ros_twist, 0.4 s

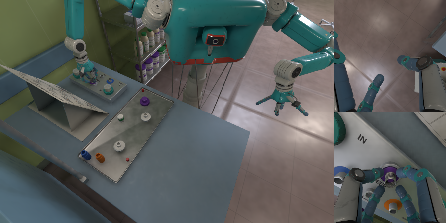R 40 -658 926, 1 1 -100, -69 -73 -1, 31, tips 0 -23 123, 22 0 123, 0 22 123, -22 0 123. L 418 273 993, 27 28 -92, 66 -75 -4, 36, tips 0 25 124, 96 0 108, 0 -24 123, -96 0 108. Base. Camera 793 -332 1578, -58 10 -81, 13 99 3

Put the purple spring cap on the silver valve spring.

right_twist: {linear: {x: 0.071, y: 0.059, z: 0.088}, angular: {x: 0.00, y: 0.00, z: 0.27}}
right_gripper: {position: 0.045}
right_thumb: {thumb_x: 0.000, thumb_y: -0.017, thumb_z: 0.000}
right_index: {index_x: 0.016, index_y: 0.000, index_z: 0.000}
right_middle: {middle_x: 0.000, middle_y: 0.018, middle_z: 0.000}
right_ring: {ring_x: -0.017, ring_y: 0.000, ring_z: 0.000}
left_twist: {linear: {x: -0.001, y: 0.000, z: 0.000}, angular: {x: 0.00, y: 0.00, z: 0.00}}
left_gripper: {position: 0.036}
left_thumb: {thumb_x: 0.000, thumb_y: 0.000, thumb_z: 0.000}
left_index: {index_x: 0.000, index_y: 0.000, index_z: 0.000}
left_middle: {middle_x: 0.000, middle_y: 0.000, middle_z: 0.000}
left_ring: {ring_x: 0.000, ring_y: 0.000, ring_z: 0.000}
cmd_vel: {linear: {x: 0.000, y: 0.000}, angular: {z: 0.000}}
